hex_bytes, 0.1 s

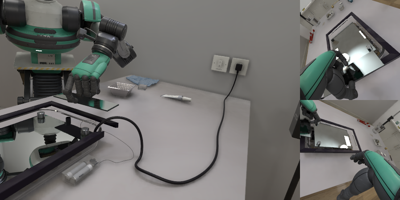R -465 96 578, 0 100 0, 43 0 -90, 96, tips 15 -12 123, 21 106 124, 4 106 125, -13 107 122, -28 104 102. L -163 208 548, 0 100 5, 43 -4 90, 28, tips 15 -18 107, 16 -77 108, 6 -45 63, -10 -43 56, -22 -42 51. Camera 304, 4 32 95, 99 -11 0

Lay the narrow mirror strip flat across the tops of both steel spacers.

80080080080080080000080080080080080080080080080080080080080080080082273D823800800800DE1800800800800800800800800800800800800800800800
